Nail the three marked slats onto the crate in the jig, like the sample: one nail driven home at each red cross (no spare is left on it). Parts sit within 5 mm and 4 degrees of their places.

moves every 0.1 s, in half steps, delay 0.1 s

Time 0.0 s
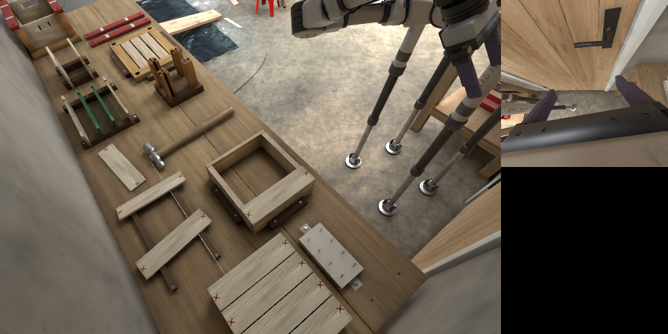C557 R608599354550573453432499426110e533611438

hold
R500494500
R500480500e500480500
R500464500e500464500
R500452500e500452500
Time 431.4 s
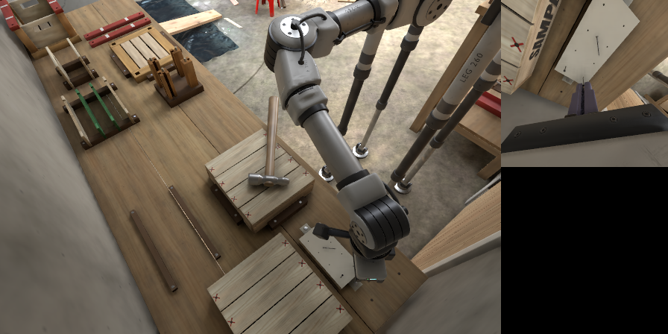C557 R550660284513599499510500600003e513584370

R490398517
R481404536e484454546
R466434564502500501500e474466570
R451466585500500503500e469476588
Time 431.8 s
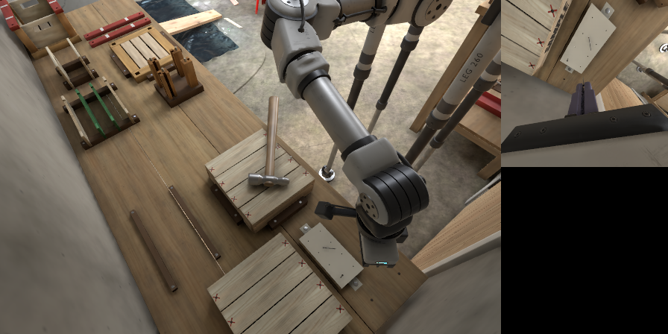C557 R548641288513599498510500600003e512574375

R444490598502500504500e468486600
R444498602502500504500e474488602
R444502602502500504500
R442500601501500506500
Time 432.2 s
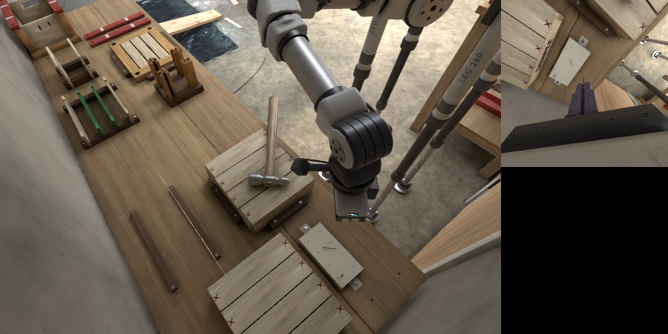C557 R537637306510599499510500600003e506570394

R445500601
R445500601502500504500
R444502602502500504500
R442502601501500506500
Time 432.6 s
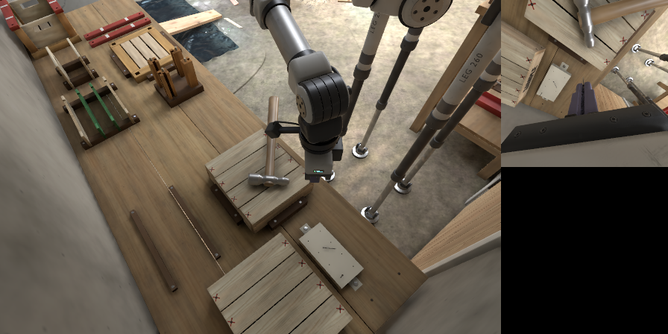C557 R525637327507600499510501600003e504567417

R443500600501500506500e517500606
R445500601
R445502601502500504500
R445504601501500506500
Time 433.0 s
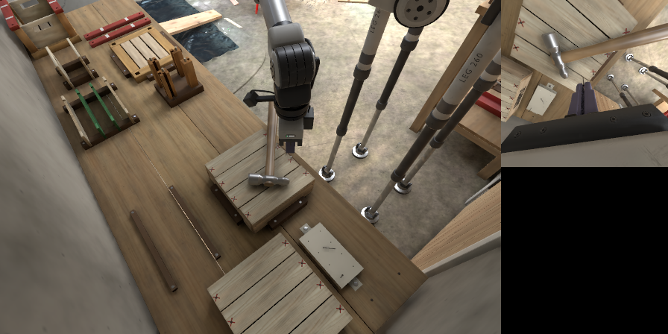C557 R514637348503600499510501600003e507567439

R447512597
R454528588502500504500
R475548556
R495560521
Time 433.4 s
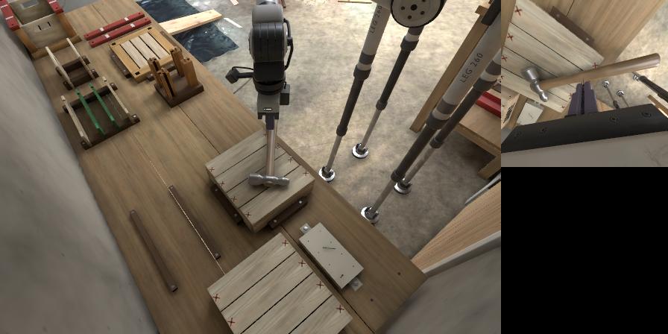C557 R503640367501600499510501600003e515568457

R503542502
R503516500
hold
R501500498
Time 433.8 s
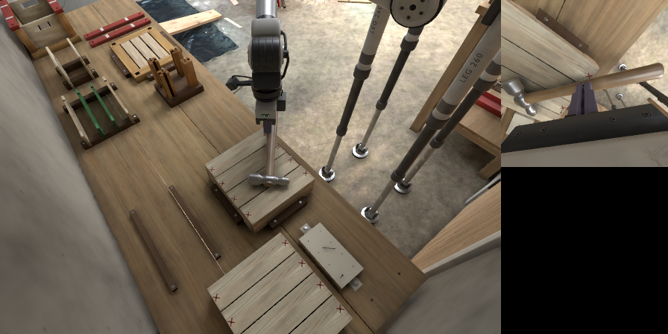C557 R502648370500600500510500600003e515571459

hold
hold
hold
R505504511503500502500
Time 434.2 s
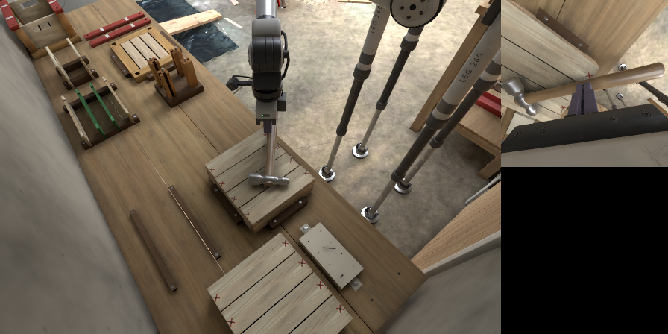C557 R502648370500600500510500600003e515571459

R509508519505500504500
R508510516505500504500
R503508507
R500506500
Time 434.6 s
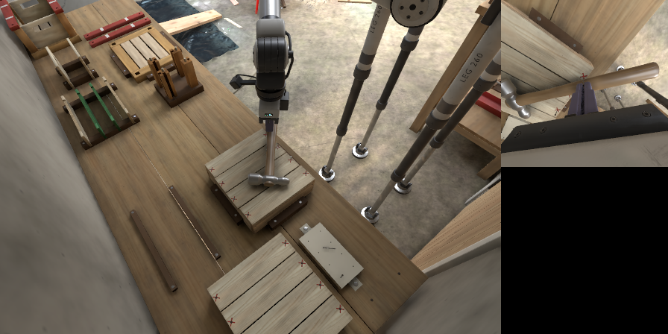C557 R503649373498600503510498599003e515570460

R501504498
hold
hold
R500502500
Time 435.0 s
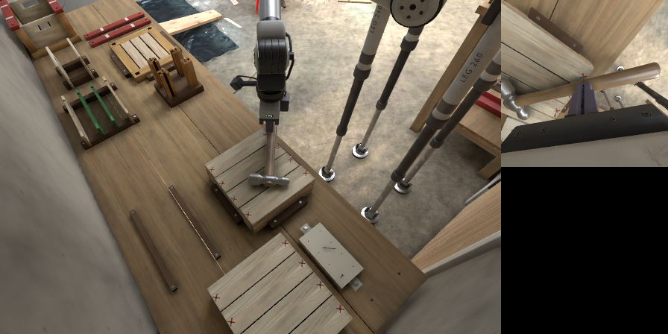C557 R503650372498600503510497599003e515571459

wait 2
R500500500
R500498500
hold
R501498498
R501500498
R500502500
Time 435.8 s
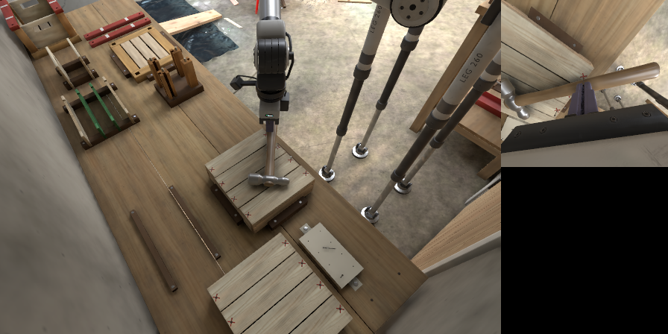C557 R504650372498600503510497599003e515570459

hold
R502502501
hold
hold
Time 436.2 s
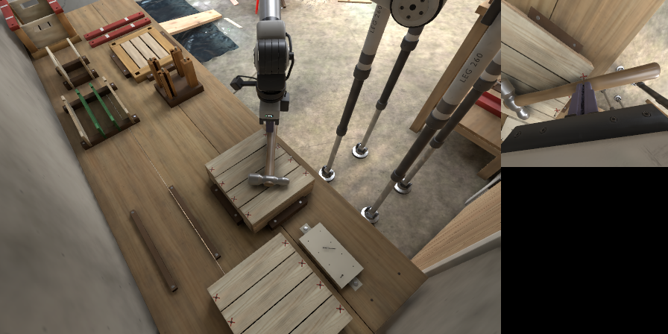C557 R504650372498600503510497599003e515571459

R500502500
hold
hold
hold
R500500500500500500511
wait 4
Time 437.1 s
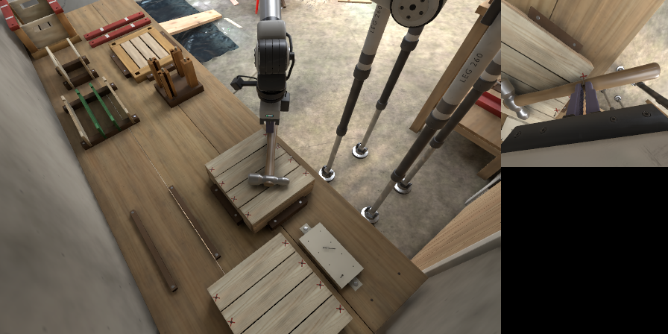C557 R504650372498600503510497599013e515571459

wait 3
R500488500
R500476500498500499487
R503476500497500498500
R507486500494500495500
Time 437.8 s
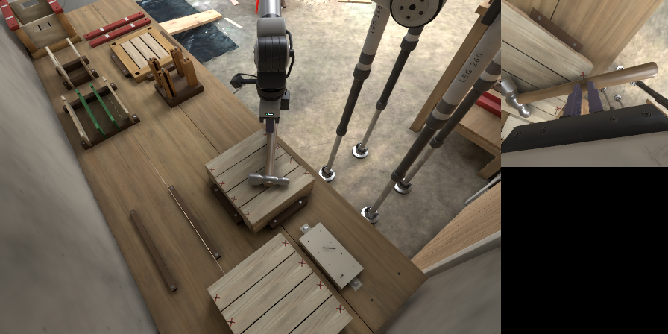C557 R504648372498600502510498600014e516569460

hold
hold
hold
hold
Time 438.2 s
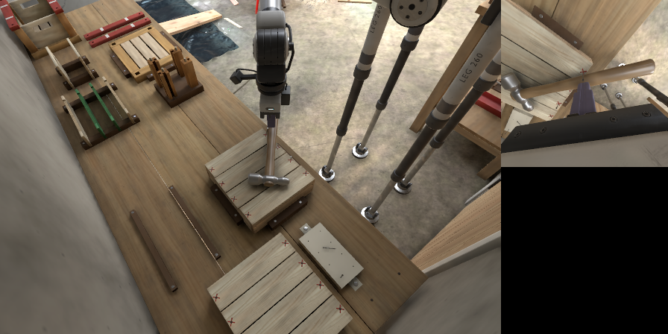C557 R505646372500600500510500600000e517570462

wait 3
R490510500
R482518502501500498500
R484520501
R493514500
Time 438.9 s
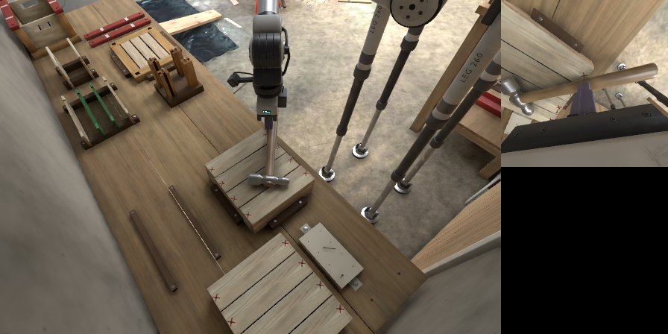C557 R502648373501600500510500600000e516571461

R497508500
R496508502
R493508503e499512502
R493508503
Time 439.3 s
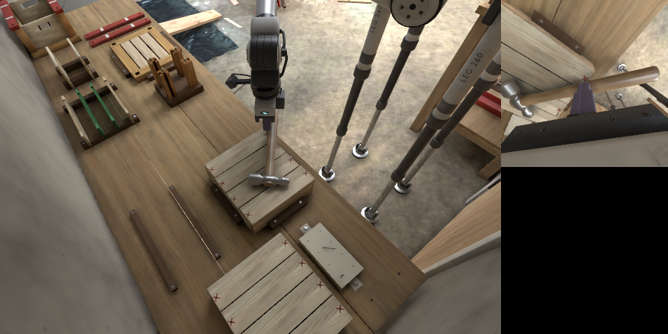C557 R501649372500600500510500600000e516572461

R496508502
hold
hold
hold
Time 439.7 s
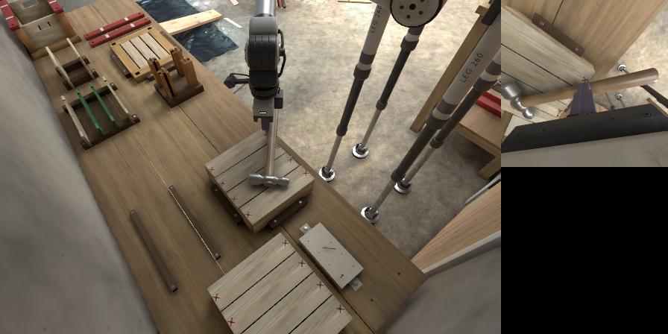C557 R501649373500600500510500600000e516573461

hold
R500514500
R500518500
R500524503501500498500
R500530503502500497500
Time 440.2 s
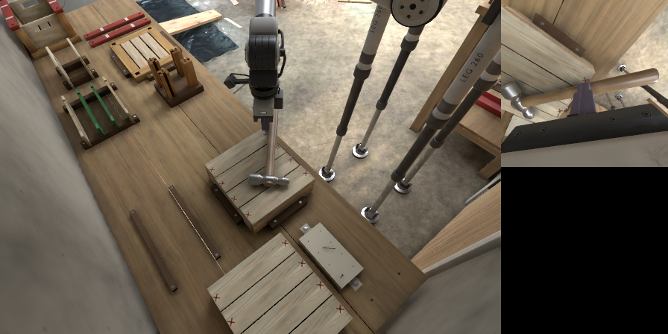C557 R501649373500600500510500600000e516573461

R500532503
R500534503
hold
R503532502
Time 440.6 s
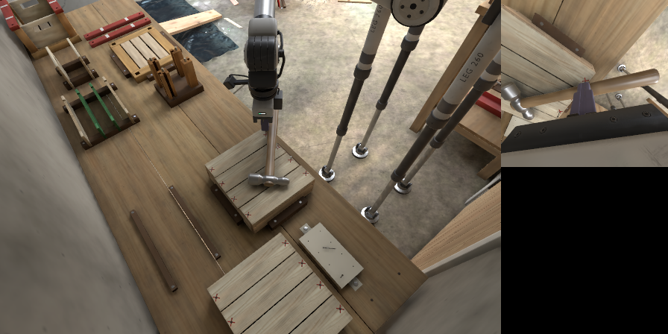C557 R500649373501600500509500600000e515573461

hold
hold
hold
R502534504
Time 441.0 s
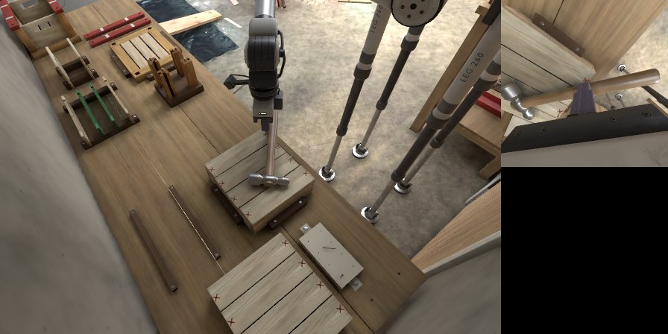C557 R501649372500600500509500600000e515573460

hold
hold
hold
hold
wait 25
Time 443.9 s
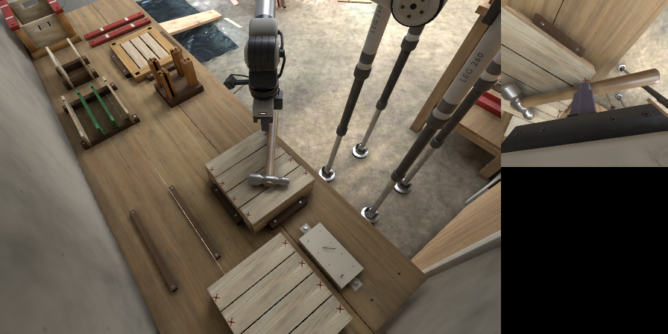C557 R500649372500600500509500600000e515573461

hold
hold
hold
hold
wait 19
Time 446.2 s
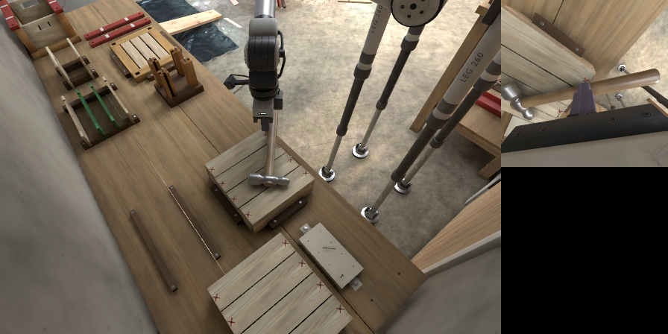C557 R500649372500600500509500600000e515573461

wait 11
R502534504
R504536505
hold
R502538504
hold
R502538504
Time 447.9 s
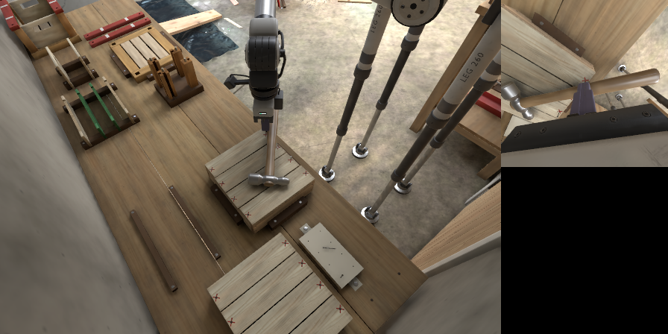C557 R501649373500600500509500600000e516573461

hold
hold
hold
hold
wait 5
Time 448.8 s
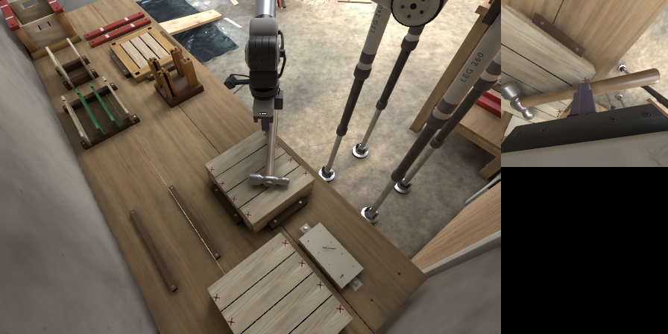C557 R501649372500600500509500600000e516573461

hold
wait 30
R502528504
R500518503
R500510503500502500500
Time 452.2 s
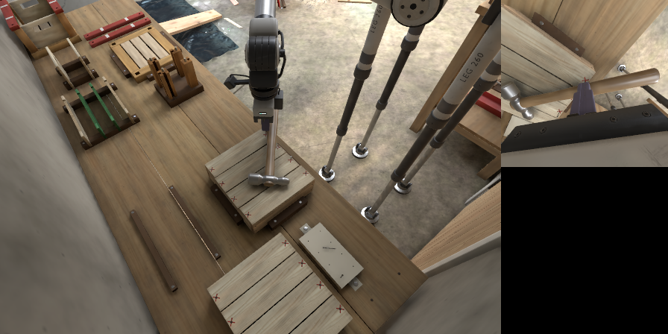C557 R501649373501600500509500600000e516573461

R499506502
R502506501500500500500
hold
hold
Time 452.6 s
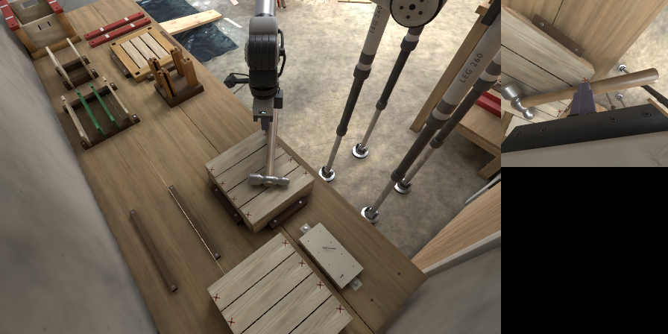C557 R501649373500600500510500600000e516573461

R500508500
hold
hold
hold
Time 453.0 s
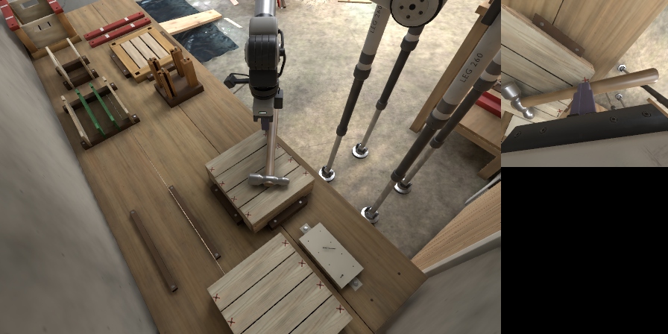C557 R501649373500600500510500600000e516572461

R502514501
R502520501501500498500
R503524502
R502530501502500497500
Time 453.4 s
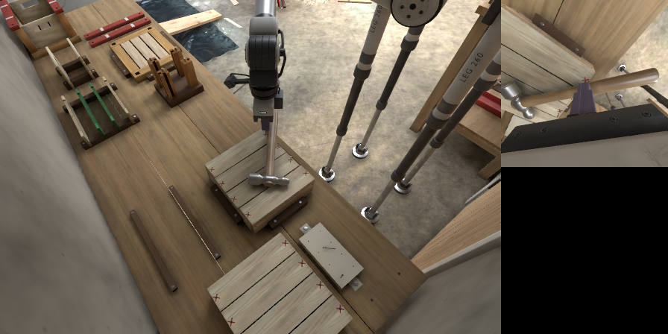C557 R501649373500600500510500600000e516572461

R500532503
R500534503
R502534504
R502532504
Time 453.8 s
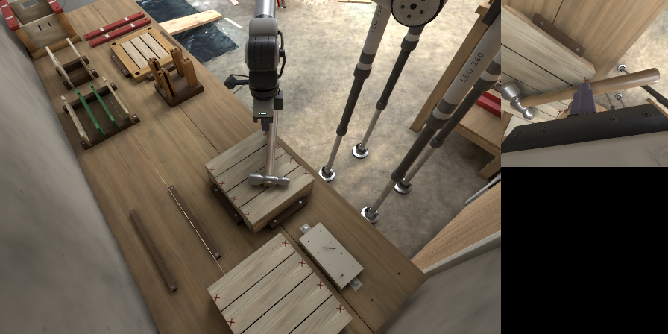C557 R501649372500600500509500600000e515573460

hold
hold
hold
hold
